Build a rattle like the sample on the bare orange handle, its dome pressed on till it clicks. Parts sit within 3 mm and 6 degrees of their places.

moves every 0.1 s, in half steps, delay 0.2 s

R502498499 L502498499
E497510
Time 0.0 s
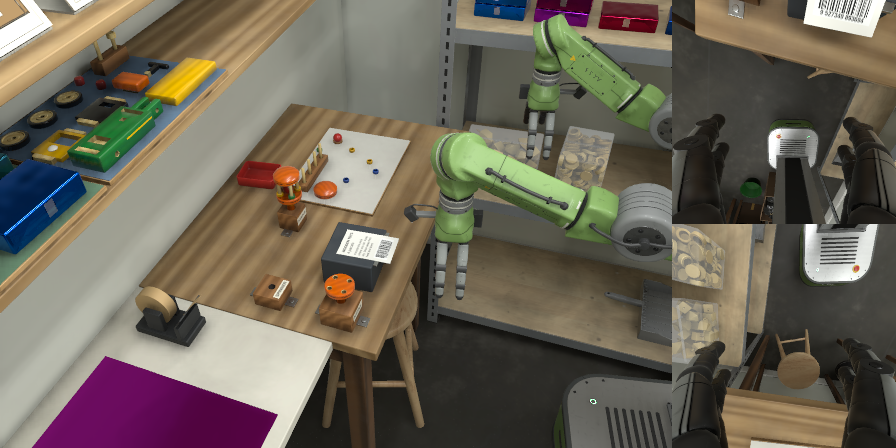C542 R607721564500600500483500401126t518426647i518574647m482574647r482426647e664686520 L543721461500600500517500599126t518574647i518426647m482426647r482574647e613674433

E489533
E481559
E477573
E480565
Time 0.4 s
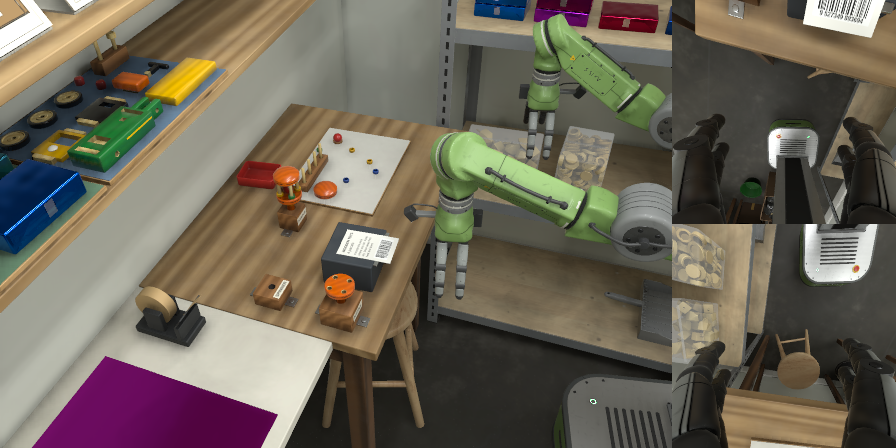C542 R607721564500600500483500401126t518426647i518574647m482574647r482426647e664686521 L543721461500600500517500599126t518574647i518426647m482426647r482574647e613674433

hold
hold
hold
hold
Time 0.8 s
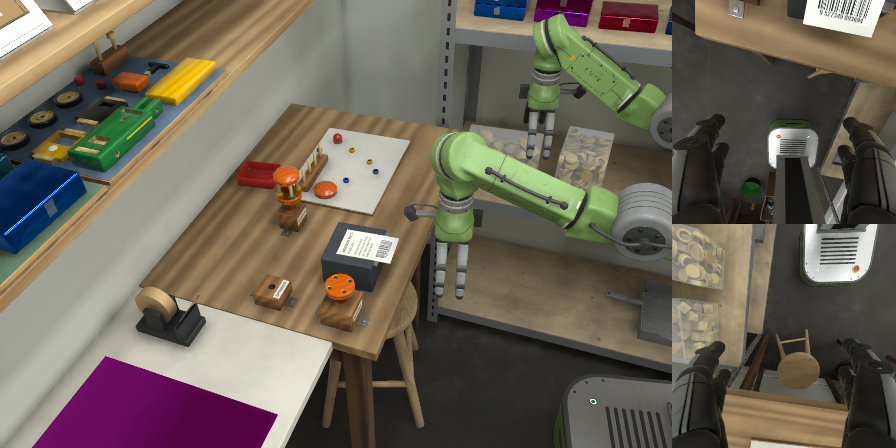C542 R607721564500600500483500401126t518426647i518574647m482574647r482426647e664686521 L543721461500600500517500599126t518574647i518426647m482426647r482574647e613674433

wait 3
R501496497 L503496497
R501484497e498486501 L503484497e498486501
R504468498e500470500 L502468499e498470501
R504454498e498458501 L502454499e498458501
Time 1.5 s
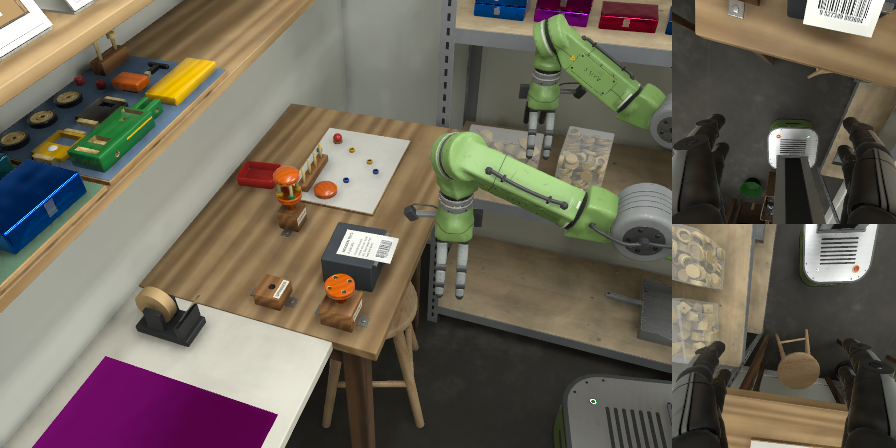C542 R607720564500600500483500401126t518426647i518574647m482574647r482426647e664684521 L543720461500600500517500599126t518574647i518426647m482426647r482574647e613673433

R504448498e498452501 L504450498e498452501
R502448499e498450501 L503450497e498452501
R501458497e498458501 L501456497e498458501
R501470497e498470501 L501470497e498466501
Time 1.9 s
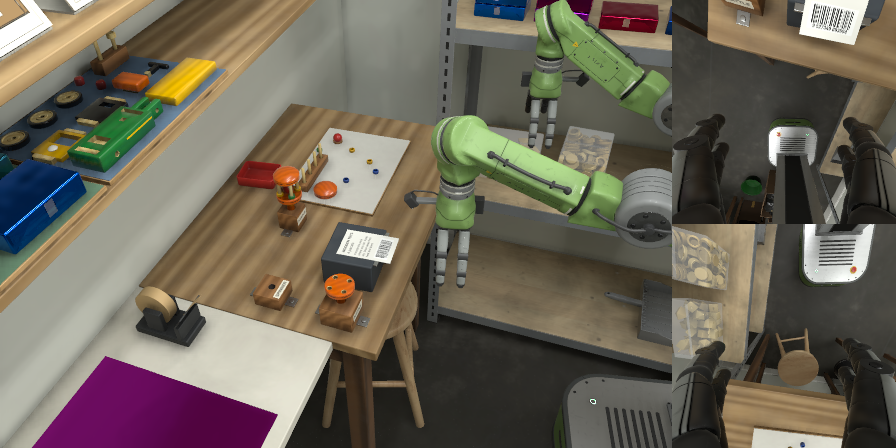C542 R607709564500600500483500401126t518426647i518574647m482574647r482426647e664674521 L543709461500600500517500599126t518574647i518426647m482426647r482574647e613663433

Re499486498 L502488499e500482500
hold
Re500500500 Le500500500
hold
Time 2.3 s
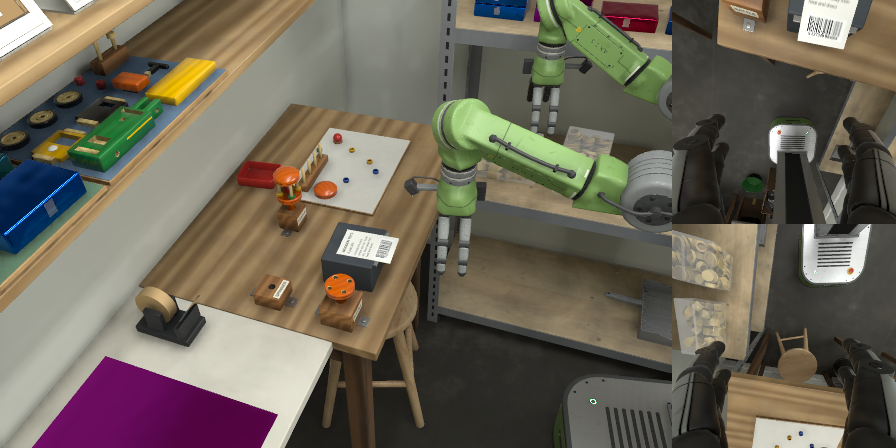C542 R607705564500600500483500401126t518426647i518574647m482574647r482426647e665670520 L543705461500600500517500599126t518574647i518426647m482426647r482574647e613658433

hold
hold
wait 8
R502498499500478500500t500503500i500497500m500497500r500503500 L499482498500496504500
R502498499500452500500t500509500i500491500m500491500r500509500 L497466497500492509500
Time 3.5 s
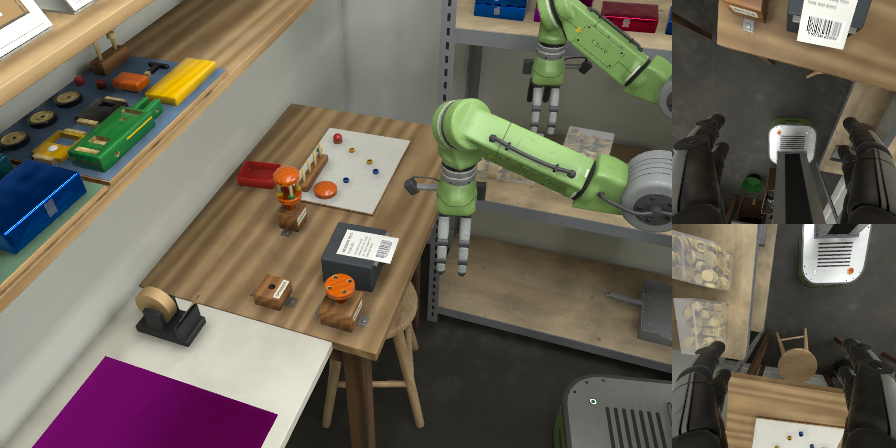C542 R607705564500600500483500401126t518426647i518574647m482574647r482426647e665670520 L543705461500600500517500599126t518574647i518426647m482426647r482574647e613658433

R502498499500428500500t500512500i500488500m500488500r500512500 L497450493501486513500
R504498498500408500500t500510500i500489500m500489500r500511500 L501448482500484515500
R503498497501400502500t500508500i500489500m500489500r500511500 L515472451499488513500
R503498497501398502500t500506500i500489500m500489500r500511500 L531502422500490509500
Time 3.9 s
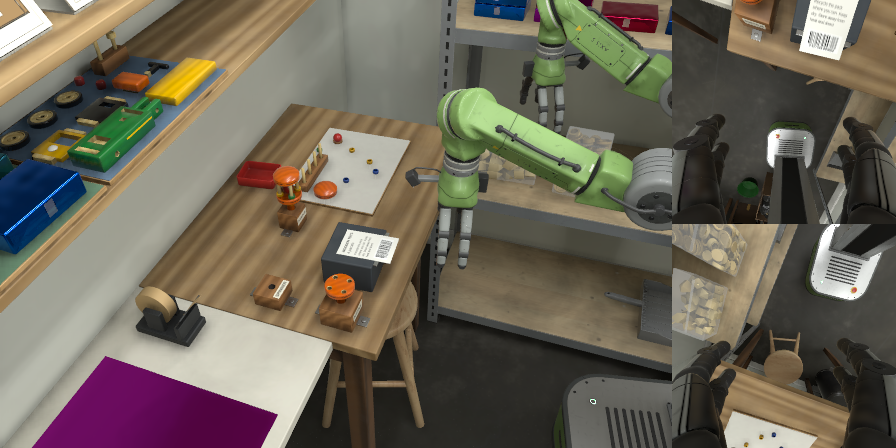C542 R607705564500600500525499403111t518436647i518563647m482563647r482437647e665668520 L542697460493600500509500600126t518574647i518426647m482426647r482574647e616657432

R503498497502396499500t500505500i500489500m500489500r500511500e496508502 L537518408501492506500e529514476
R501498497502396499500t500506500i500489500m500489500r500511500 L538522406500494504500
R499498498500398500500t500507499i500489496m500489496r500511496 L539524407501494506500e553546463
R502498499500398500500t500508499i500489492m500489492r500511492 L540524409500494504500e549550467
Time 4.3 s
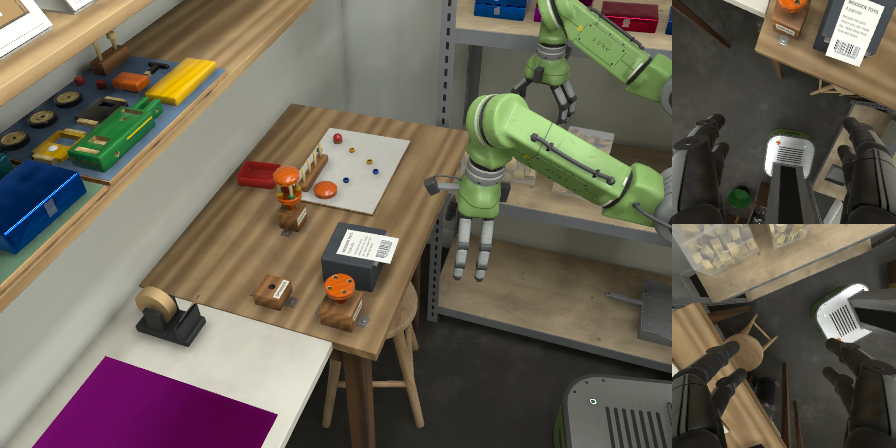C542 R607705564500600500586500450091t518444647i518551647m482551647r482449647e665669520 L547697444486599500502501600126t518574647i518426647m482426647r482574647e628662422

R503498501500398500500t500508500i500488487m500488487r500512487e504496498 L538524410498494505500e546544470
R502500499500400500500t500509497i500488487m500488487r500512487e500504500 L538524410498494505500e548536474
R502500499501418502500t500509493i500489491m500489491r500511491e496516502 L540524409500494504500e525516487
R500498500501442502500t500509490i500490496m500490496r500510496 L538524410499494503500
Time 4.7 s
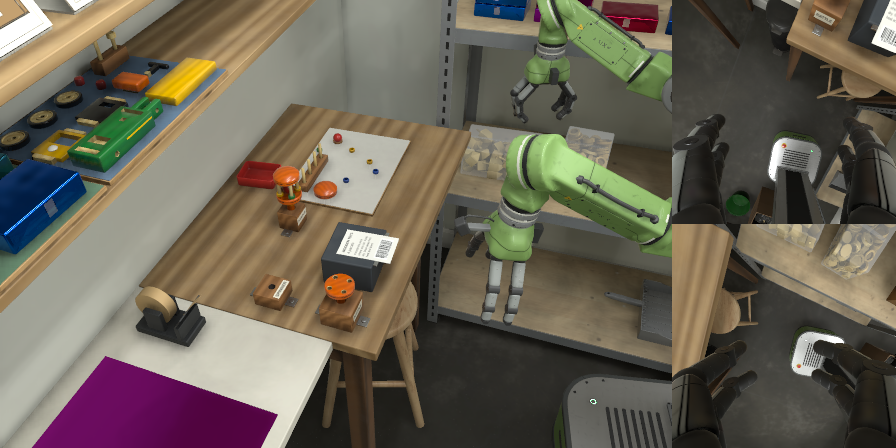C542 R607705564501600500597499525066t518454646i518536637m482536637r482464637e665667520 L555702424480598500498500600126t518574647i518426647m482426647r482574647e639672416

R488504503503468503500t500511487i500491499m500491499r500509499 L536522415498494505500
R472510506508484507500t500511490i500494499m500494499r500506499 L533520423498494505500
R454518510512490512500t500509494i500495499m500495499r500505499 L528516437499496503500
R440524512516488515500t500506499 L523514448499496503500
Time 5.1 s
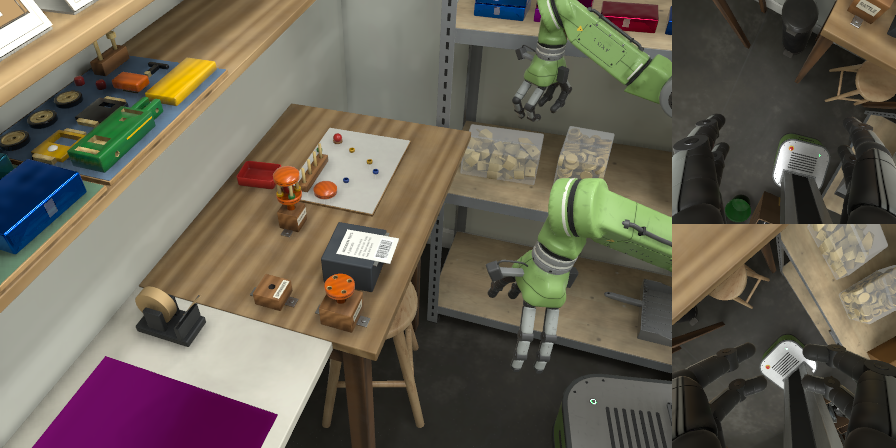C542 R604706565497600503580500560038t518469632i518523631m482523631r482477631e664671521 L563707403476597499493499600126t518574647i518426647m482426647r482574647e649677413

R428530515519486518500t500505500 L518510461
R422532518521484521500t500505500 L514508472498498501500
R424532517521484521500t500504499i500498499m500498499r500502499 L508504483
R430528514518486520500t500505498i500494498m500494498r500506498
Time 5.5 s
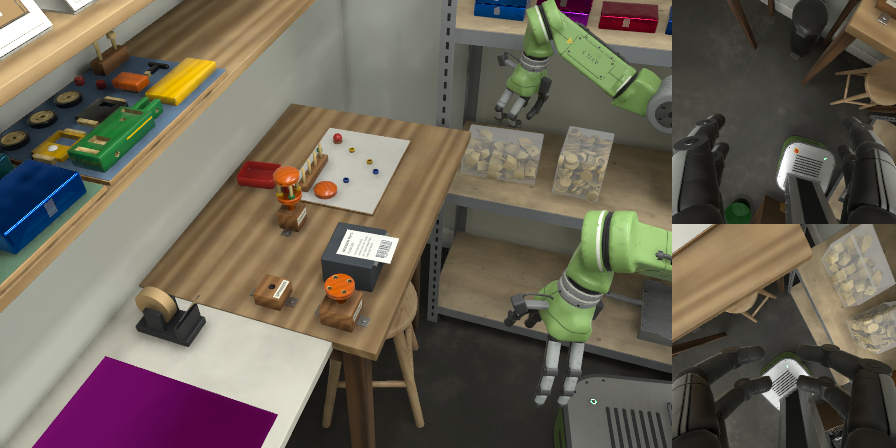C542 R588713568485598515573501569028t518476631i518520630m482520630r482480630e658681522 L567710394474597498491500600126t518574647i518426647m482426647r482574647e653678412

R440524512517488519500t500501500i500499500m500499500r500501500
R452518511514490516500t500501501i500502501m500502501r500498501 L503498501
R465514509510492513500t500500501
R475510507509494509500
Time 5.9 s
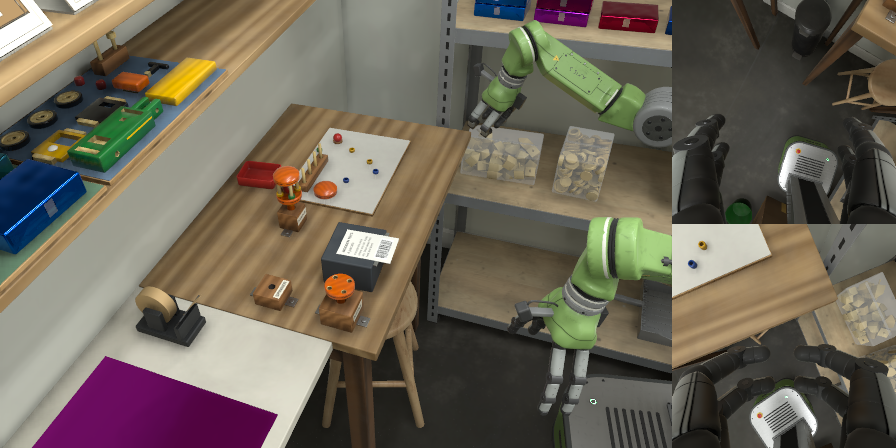C542 R575718571473593524566500575022t518480630i518517629m482517629r482483629e655686523 L567710393474597498491500600126t518574647i518426647m482426647r482574647e653678412

R487506501
R497500499502500504500
hold
R504498500
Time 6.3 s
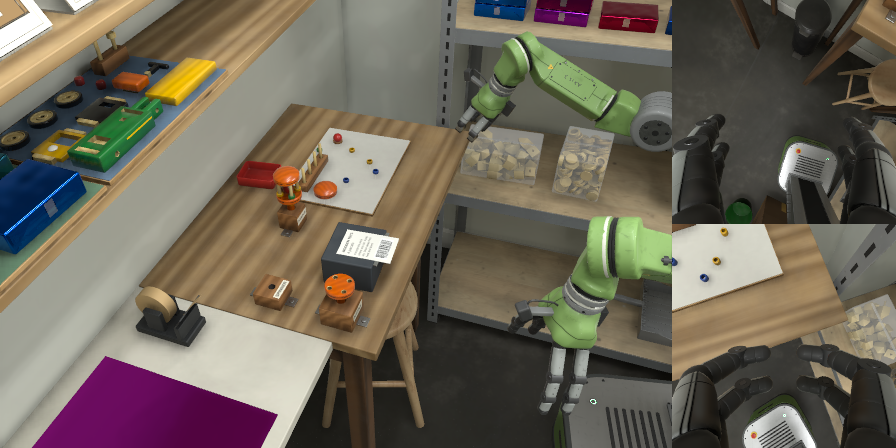C542 R569720573468591527564500577025t518480631i518521630m482521630r482479630e655688522 L567710393474597498491500600126t518574647i518426647m482426647r482574647e653678412

hold
hold
L504498498
R504498500
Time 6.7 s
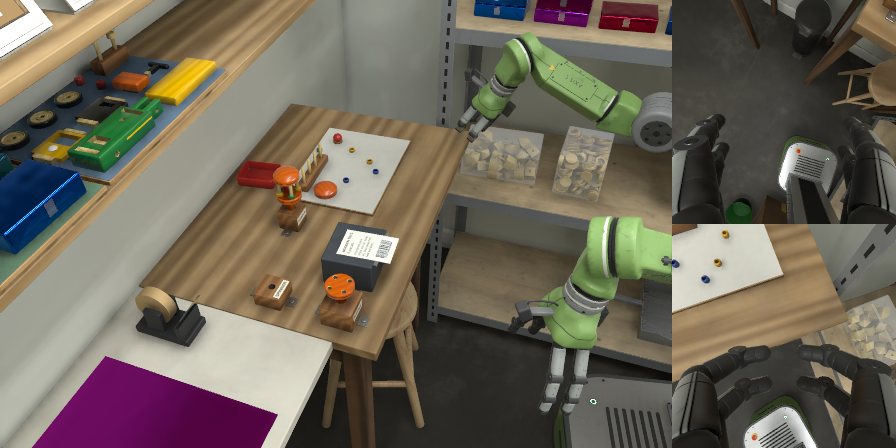C542 R570720573467591527564500577025t518480631i518521630m482521630r482479630e655688522 L567710393474597498491500600126t518574647i518426647m482426647r482574647e653678412

hold
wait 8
B502500500
B508502500
B517503500
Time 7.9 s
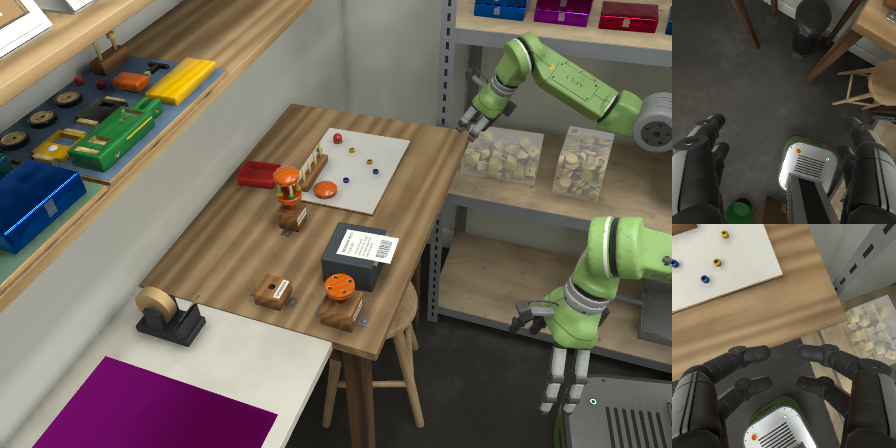C542 R570720573467591527564500577025t518480631i518521630m482521630r482479630e655688522 L567710393474597498491500600126t518574647i518426647m482426647r482574647e653678412

B526505500
B534506499
B541508499
B547509499
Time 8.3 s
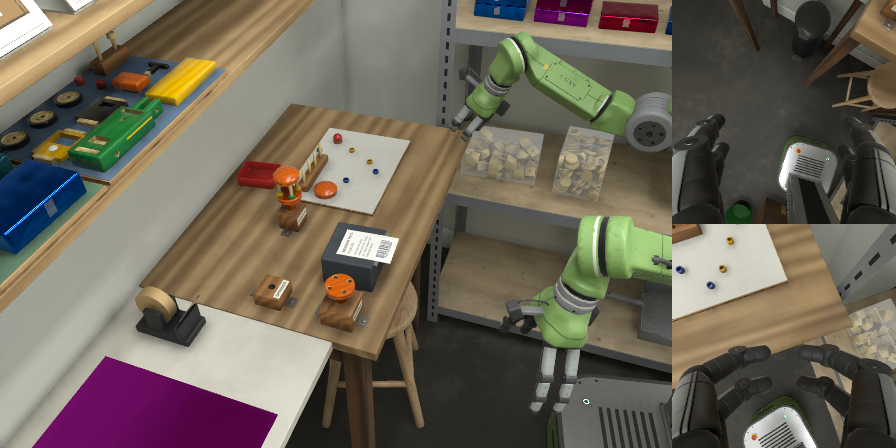C542 R560720573467590527564500577025t518480631i518521630m482521630r482479630e645688522 L557709393474597498491500600126t518574647i518426647m482426647r482574647e642678412

B551510499
B553510499
B554510500
B553510500
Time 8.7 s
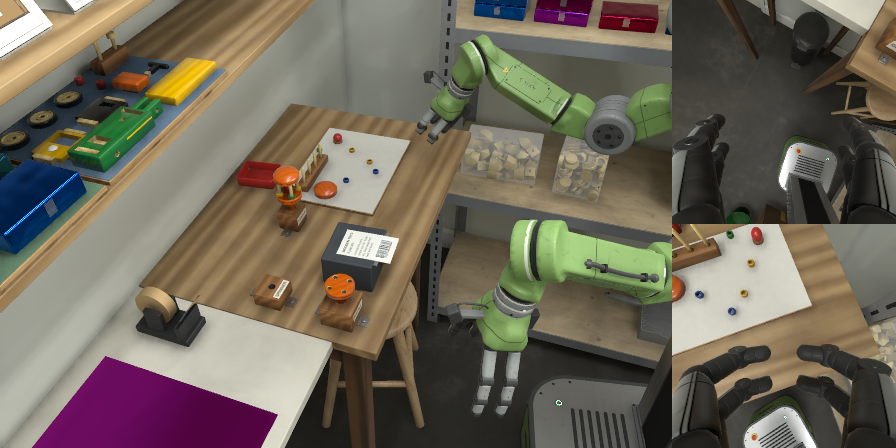C542 R540720573467591527564500577025t518480631i518521630m482521630r482479630e622688522 L537710393474597498491500600126t518574647i518426647m482426647r482574647e619678412

B551509499
B547509499
B542508500
B536507500
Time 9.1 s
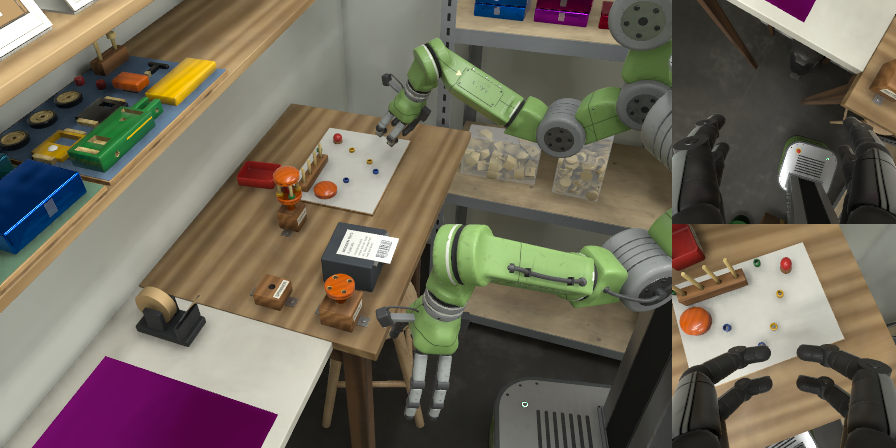C542 R514720573468591527564500577025t518480631i518521630m482521630r482479630e600688522 L510710393475597498491500600126t518574647i518426647m482426647r482574647e596678412

B528505499
B520504499
B511502500
hold
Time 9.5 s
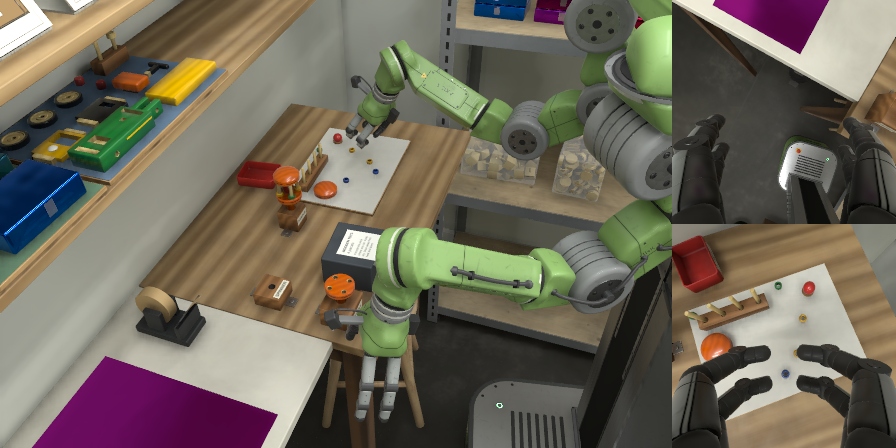C542 R502720573468591527564500577025t518480631i518521630m482521630r482479630e587688521 L498710393475597498491500600126t518574647i518426647m482426647r482574647e583678411

hold
hold
hold
hold
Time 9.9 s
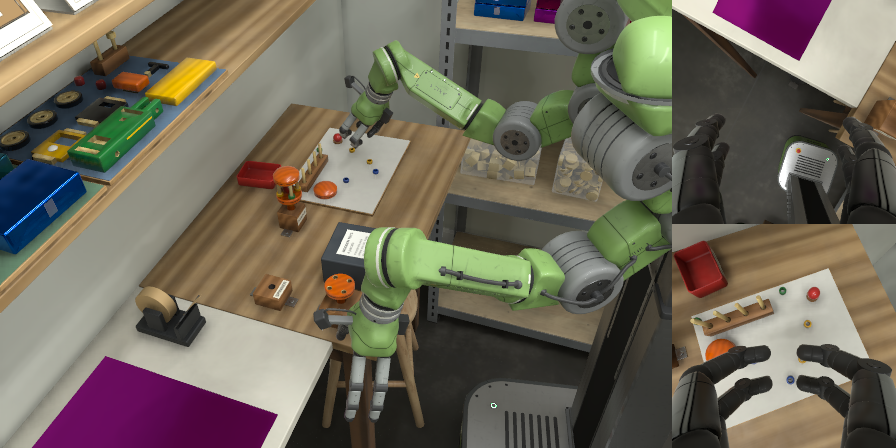C542 R501720573467590527564500577025t518480631i518521630m482521630r482479630e586688521 L497710393474597498491500600126t518574647i518426647m482426647r482574647e583678411

hold
hold
hold
hold
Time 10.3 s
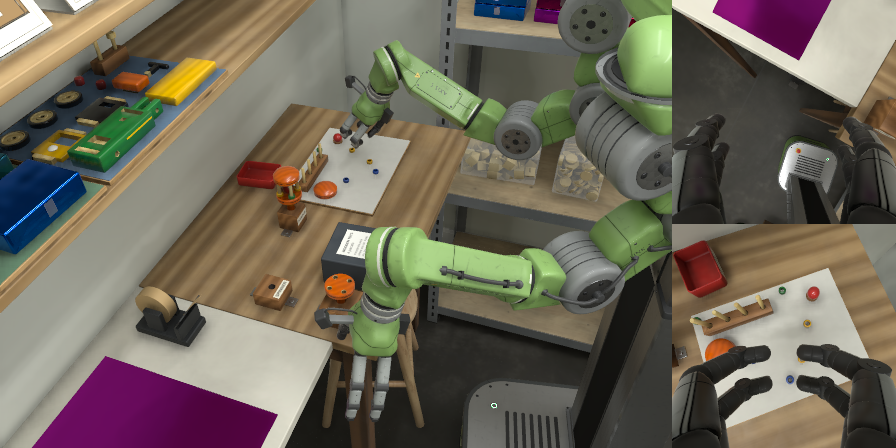C542 R500720573468591527564500577025t518480631i518521630m482521630r482479630e585688522 L496710393475597498491500600126t518574647i518426647m482426647r482574647e582678411

hold
R501500511500498500500
R498500521
R499500516500498500500
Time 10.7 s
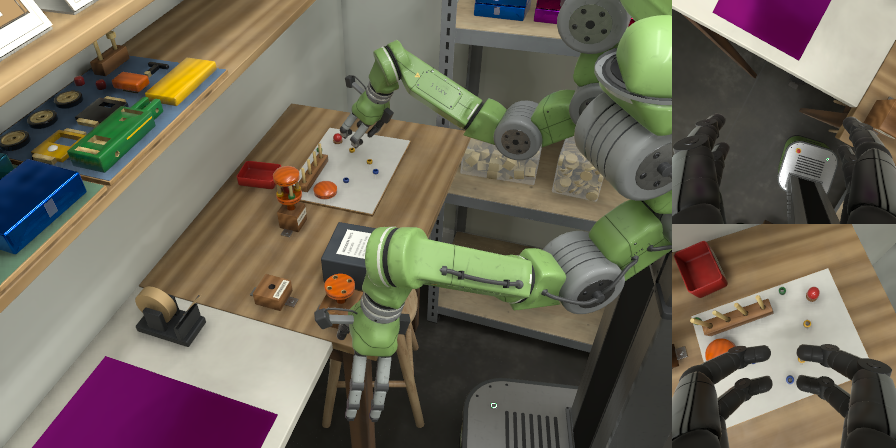C542 R501720573467591527564500577025t518480631i518521630m482521630r482479630e585688522 L497710393474597498491500600126t518574647i518426647m482426647r482574647e582678411

hold
hold
hold
hold
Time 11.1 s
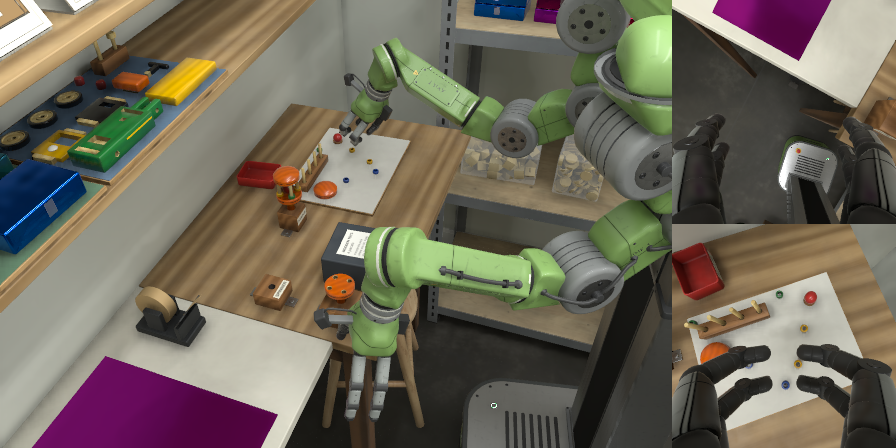C542 R500720576467591527563500578025t518480631i518521630m482521630r482479630e585687523 L497710393475597498491500600126t518574647i518426647m482426647r482574647e582678411

hold
hold
hold
R503512503
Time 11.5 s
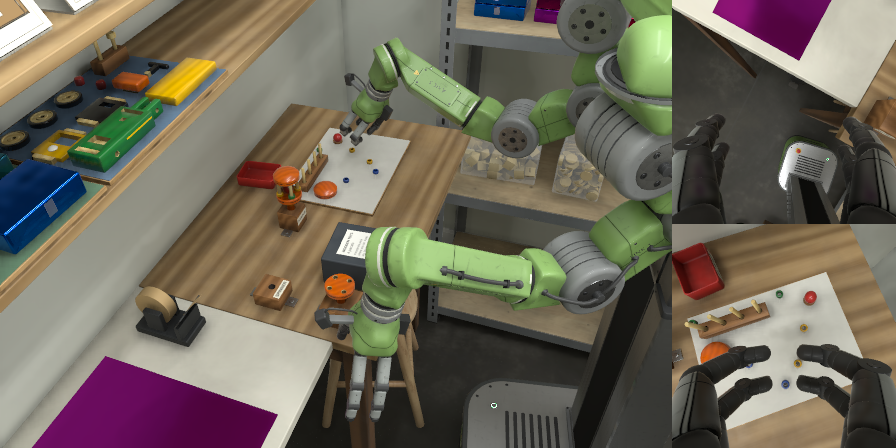C542 R500720576467591527563500578025t518480631i518521630m482521630r482479630e585687523 L497710393474597498491500600126t518574647i518426647m482426647r482574647e582678411

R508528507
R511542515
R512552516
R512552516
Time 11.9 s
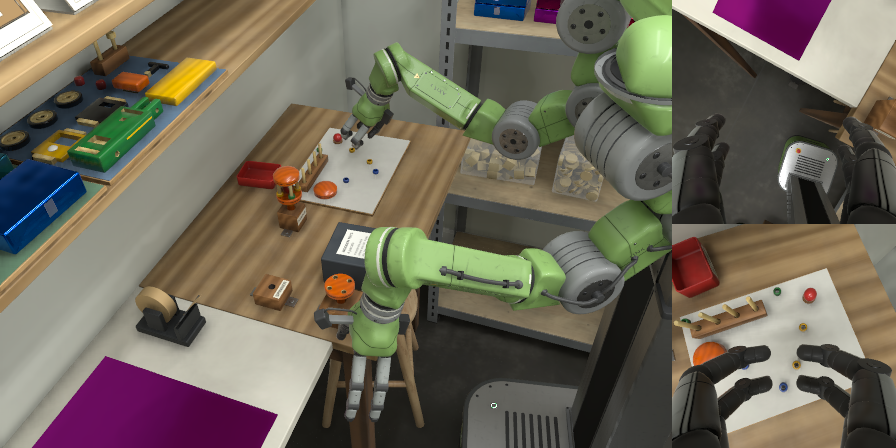C542 R501726577467591527563500578025t518480631i518521630m482521630r482479630e586689523 L497710393474597498491500600126t518574647i518426647m482426647r482574647e582678411

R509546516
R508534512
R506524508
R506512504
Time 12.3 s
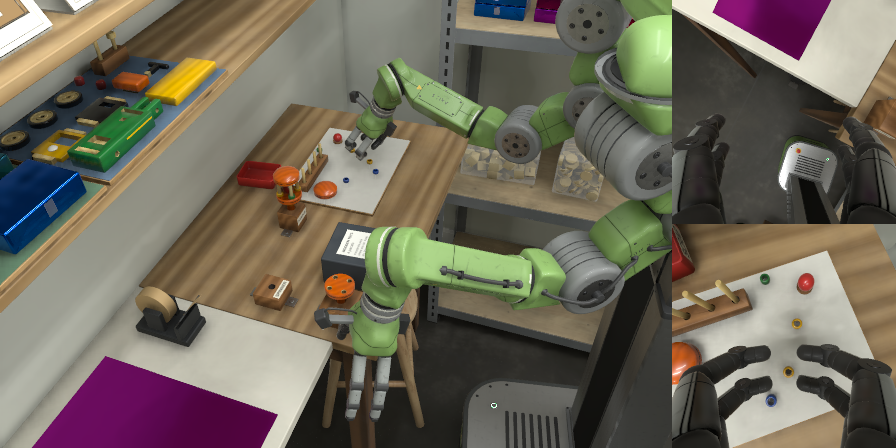C542 R503736581467591527563500578025t518480631i518521630m482521630r482479630e587692523 L497710393474597498491500600126t518574647i518426647m482426647r482574647e582678411

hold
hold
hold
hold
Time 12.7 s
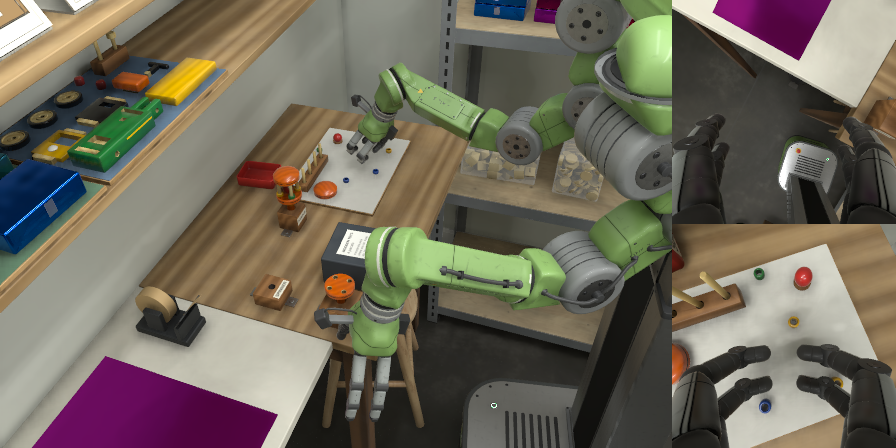C542 R503738581467591527563500578025t518480631i518521630m482521630r482479630e588692523 L497710393474597498491500600126t518574647i518426647m482426647r482574647e582678411

hold
R511500510500502500500
R523500522500504500500
R537498532500506500500
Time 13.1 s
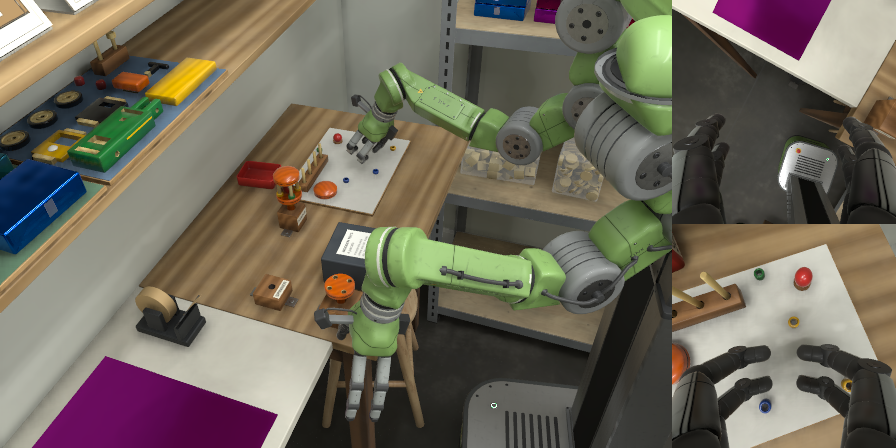C542 R505738583468591527564500577025t518480631i518521630m482521630r482479630e588692523 L497710393475597498491500600126t518574647i518426647m482426647r482574647e582678411

R544498537500506500500
R544498537500506500500
R537498533500506500500
R530498526
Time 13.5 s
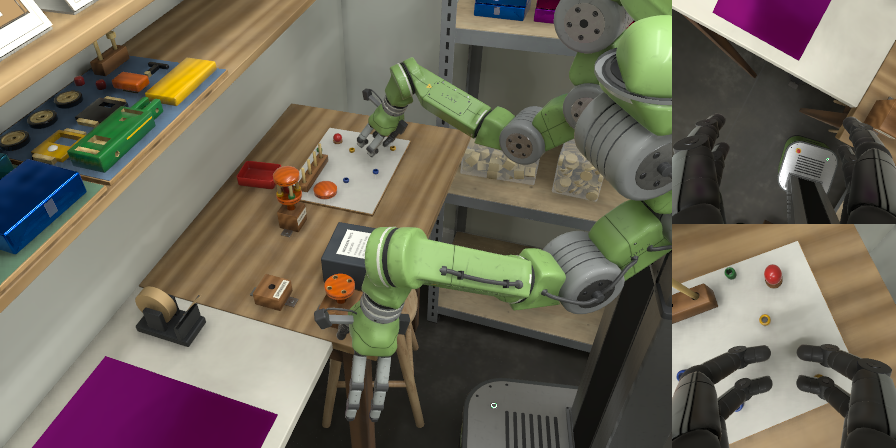C542 R513738590468591528567500574025t518480631i518521630m482521630r482479630e591692524 L497710393474597498491500600126t518574647i518426647m482426647r482574647e582678411

R522500519502502499500
R513500509
R505498502500502500500
R502498499
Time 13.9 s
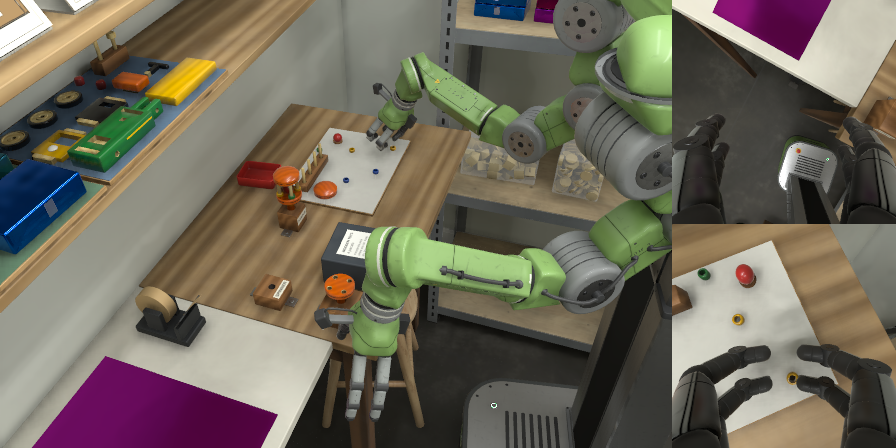C542 R517738594469591529568500573025t518480631i518521630m482521630r482479630e592693524 L497710393474597498491500600126t518574647i518426647m482426647r482574647e582678411

hold
hold
hold
R510508502
R518518505
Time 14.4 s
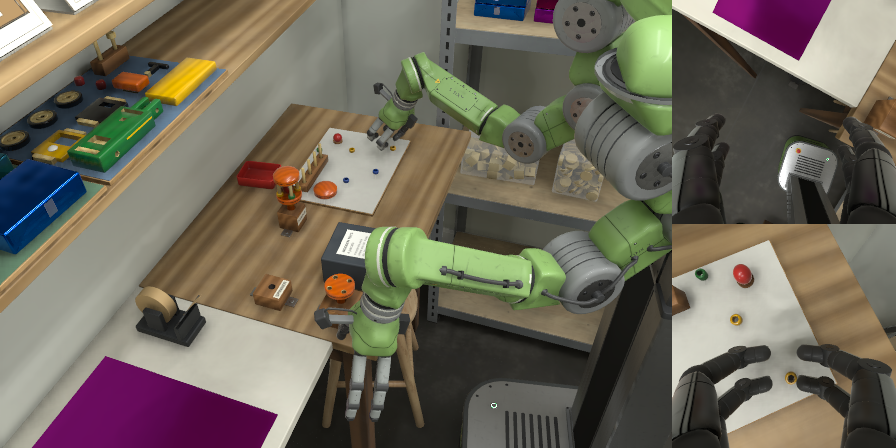C542 R517738594469591529569500573025t518480631i518521630m482521630r482479630e592693524 L497710393474597498491500600126t518574647i518426647m482426647r482574647e582678411

R515526504
R507530501
R502528499
R500518500
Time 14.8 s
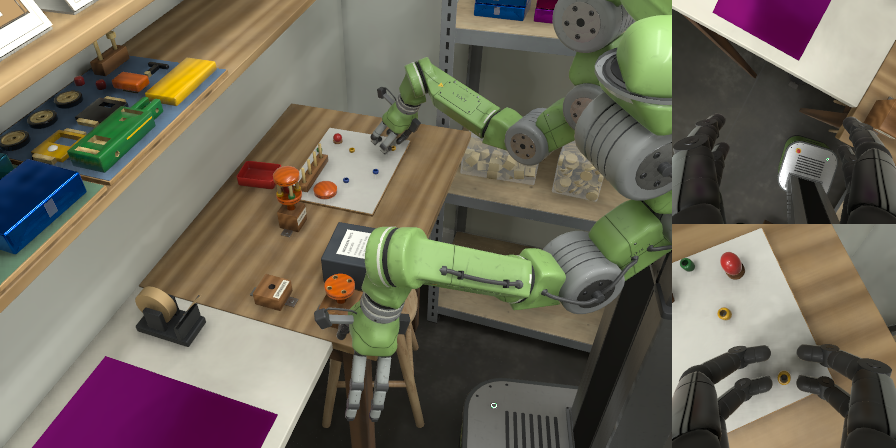C542 R520744595469591529569500573025t518480631i518521630m482521630r482479630e594694523 L497710393474597498491500600126t518574647i518426647m482426647r482574647e582678411

R503518497
Rm500500502r500500502
hold
Rm500500503r500499503
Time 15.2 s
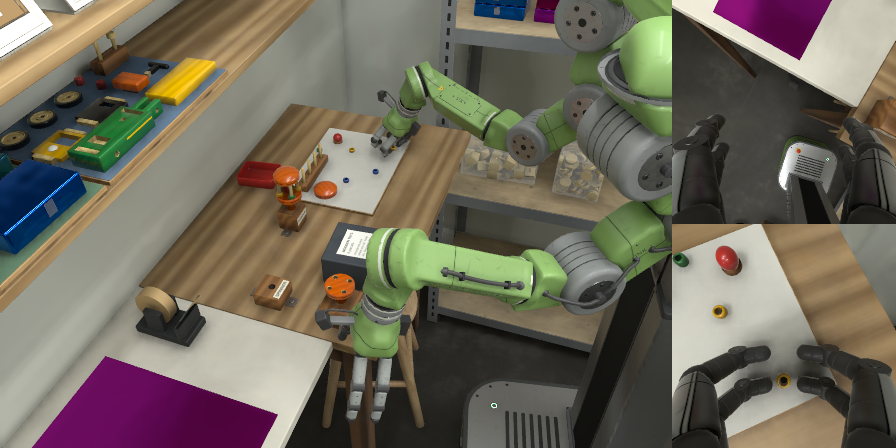C542 R519744596469590529569500573025t518480631i518521630m482521629r482480629e593694524 L497710393474597498491500600126t518574647i518426647m482426647r482574647e582678411

R504516498
R502512499500498500500
R500508500m500500504r500499504
hold
hold
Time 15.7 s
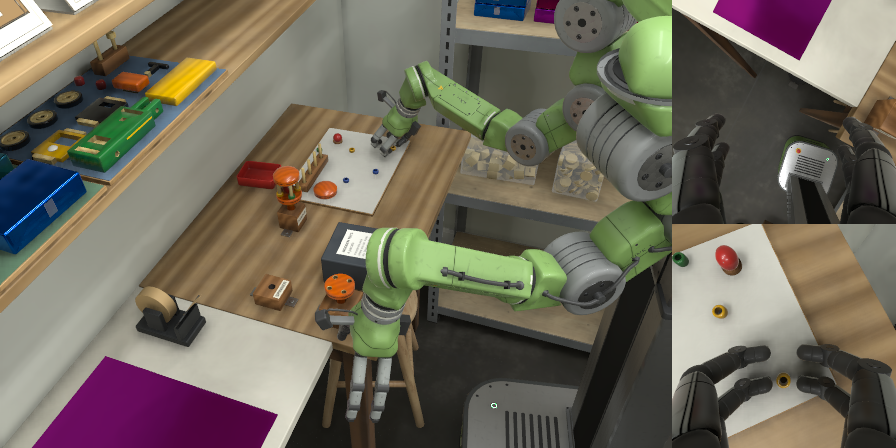C542 R520744596469591529568500573025t518480631i518521630m482520630r482480629e593694524 L497710393474597498491500600126t518574647i518426647m482426647r482574647e582678411

Rr500499503
hold
Rt500503500i500497500m500497501r500503501
Rt500505500i500495500m500494500r500505500
hold
Rt500504500i500495500r500505500
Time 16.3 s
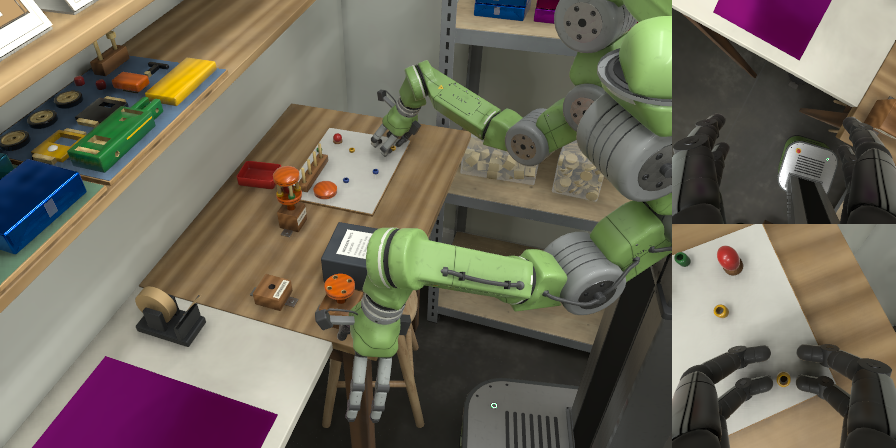C542 R520744595469591529568500573022t518481631i518520630m482520631r482480631e593694524 L497710393474597498491500600126t518574647i518426647m482426647r482574647e582678411

R500510500i500495500m500495500r500505500
Rt500503500i500495500m500495500
Rt500503500i500495500r500504501
Rt500503500i500495500m500501501r500499501
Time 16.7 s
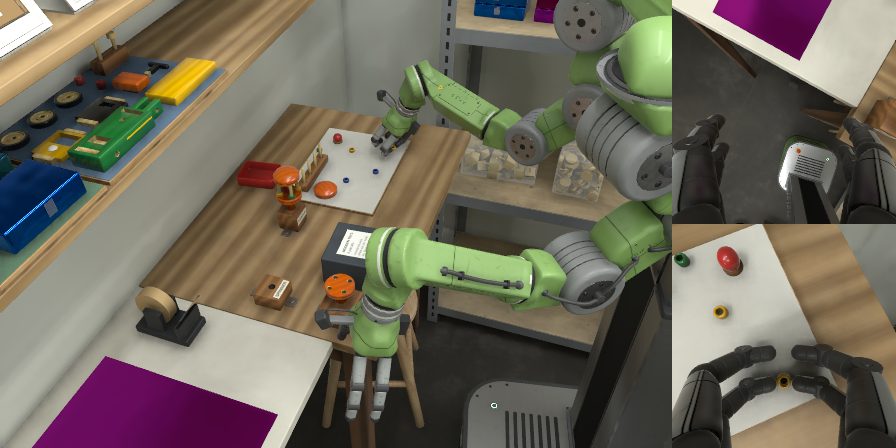C542 R519744596469591529568500573012t518486631i518514630m482515630r482485630e593694524 L497710393474597498491500600126t518574647i518426647m482426647r482574647e582678411

Rt500503500i500495500
Rt500504500i500495500
Rt500504500i500495500
Rt500504500
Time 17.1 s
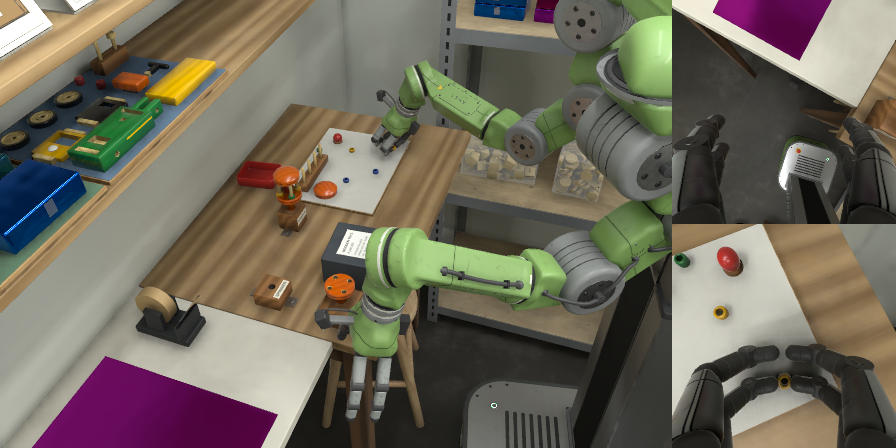C542 R519744596469591529568500573001t518490631i518507631m482514629r482486629e593694524 L497710393474597498491500600126t518574647i518426647m482426647r482574647e582678411

Rt500504500
Rt500500499m500500501r500499501
Rt500501498i500496497m500498500r500502500
Ri500496497
hold
Rt500501499
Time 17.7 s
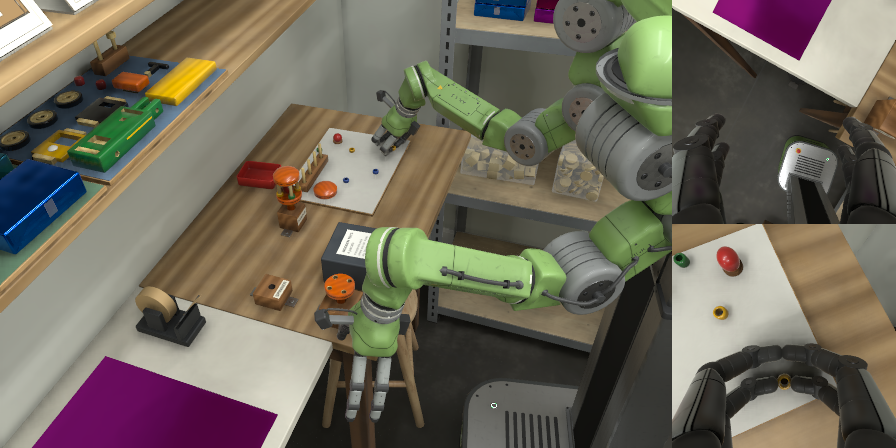C542 R519744596469591529568500573000t518492630i518505630m482514629r482486629e593694524 L497710393474597498491500600126t518574647i518426647m482426647r482574647e582678411

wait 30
Rt500501499i500498499
hold
hold
R504504498
R504500498i500497498
R502496499i500497499
R502492499
R502480499
R502466499
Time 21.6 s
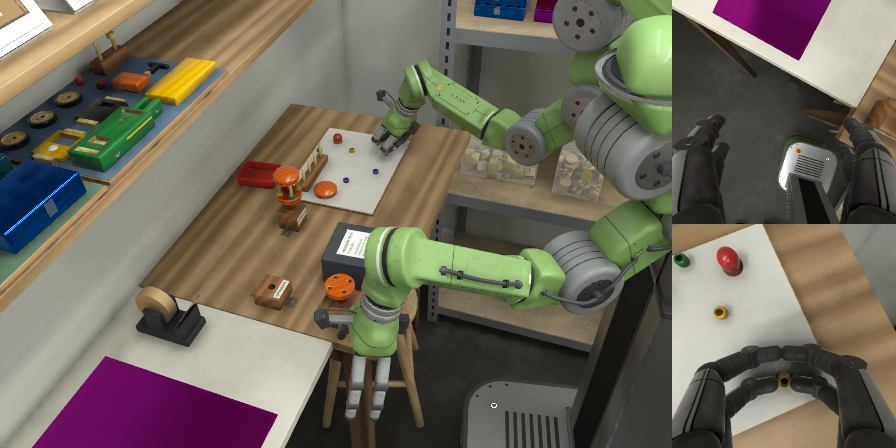C542 R519744596469591529568500573000t518491630i518504630m482514630r482486630e593694524 L497710393475597498491500600126t518574647i518426647m482426647r482574647e582678411

R502458499t500502499
R502460499
R502474499
hold
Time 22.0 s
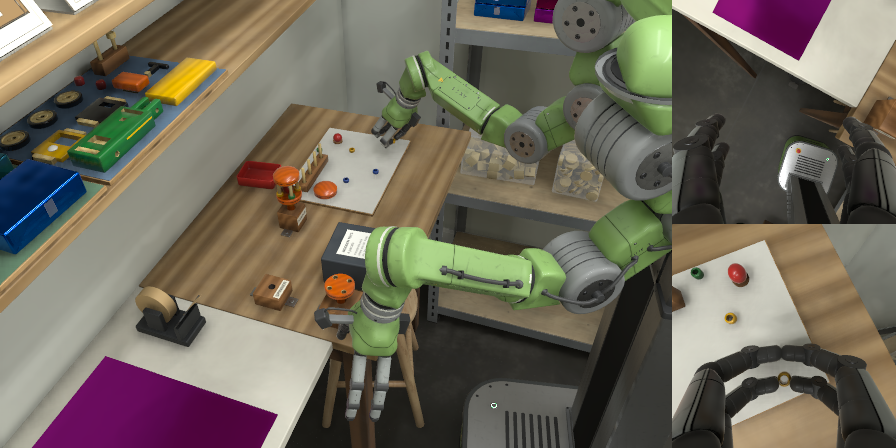C542 R519735596469590529568500573000t518491630i518504630m482513630r482487630e593692524 L497710393474597498491500600126t518574647i518426647m482426647r482574647e582678411

hold
Rt500501499
R501498497
R496494482500496500500i500498498
R491490462500490500500
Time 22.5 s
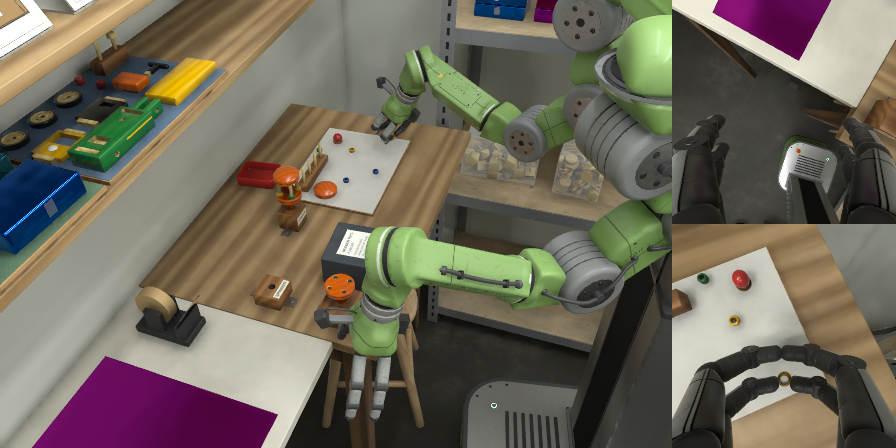C542 R519735595469591529568500573000t518491630i518504630m482513630r482487630e593692524 L497710393474597498491500600126t518574647i518426647m482426647r482574647e582678411

R483484440500484500500
R477480422500482500500i500498499
R474476411498478501500
R471474403498476501500
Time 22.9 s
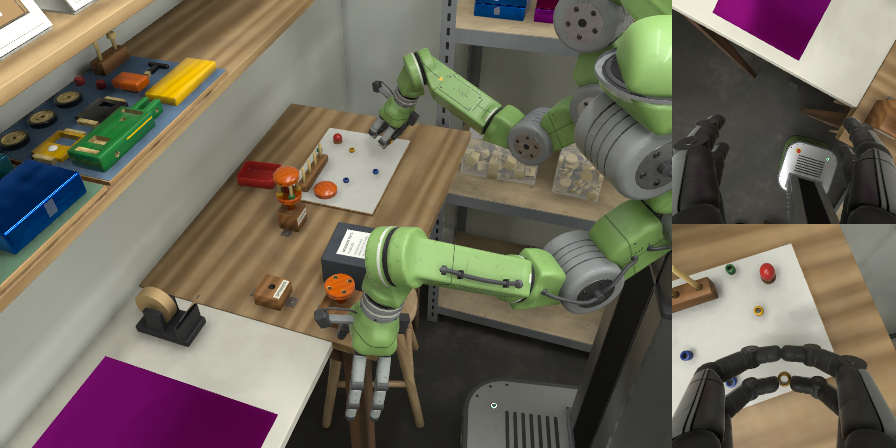C542 R515732583466591526560499580000t518491630i518504630m482513630r482487630e595692520 L497710393474597498491500600126t518574647i518426647m482426647r482574647e582678411

R469472400498474501500
R469474400498474501500
R469474400498474501500
R470474402498474501500
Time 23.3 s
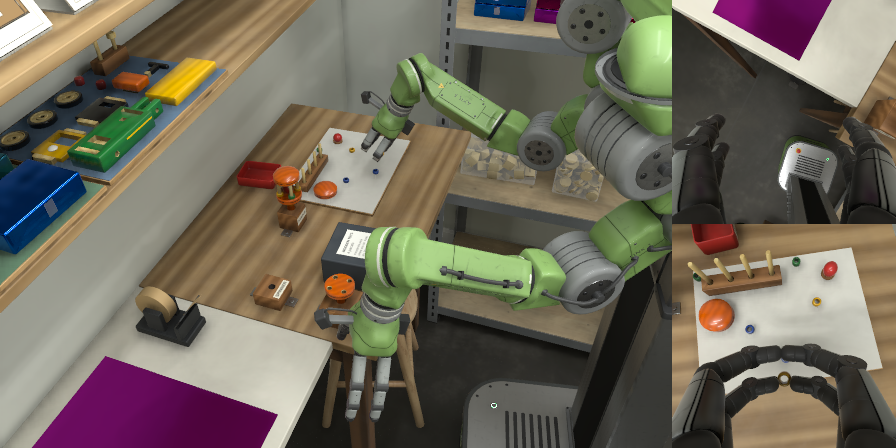C542 R507725559462591518542500591000t518491630i518504630m482513630r482487630e597691515 L497710393475597498491500600126t518574647i518426647m482426647r482574647e582678411

R470474402498474501500
R472474401497476499500
R475476397498474501500
R481478397498474501500t500502500i500497499
